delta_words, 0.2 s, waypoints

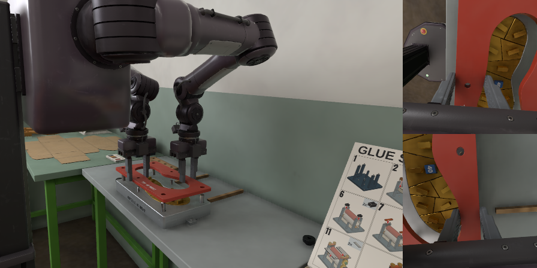R -34 312 883, 0 100 -1, 79 1 61, 31. L -194 311 885, 1 100 0, 79 -1 61, 45. Base. Camera 399, 1 19 98, 100 -3 0

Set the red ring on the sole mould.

R right 1 down 2 near 1 tipaway 0 close 31 L down 2 near 1 tipaway 0 close 10 B500500500
